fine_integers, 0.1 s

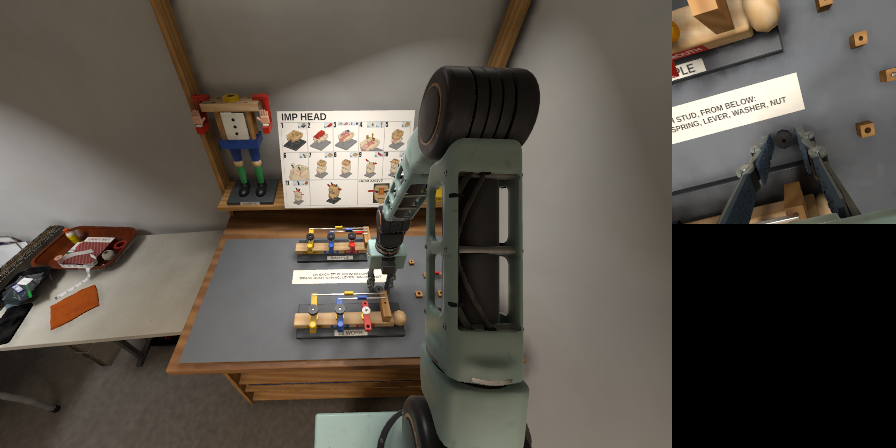R 452 -12 900, -1 0 -100, 0 -100 0, 37. Base. Camera 3 133 1588, 73 -2 -68, -2 -100 0
45201,-1179,89964,31397,64,-161,3667,0,0,0

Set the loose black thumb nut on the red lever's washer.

45213,-1174,89782,31395,74,-153,0,-2,0,1
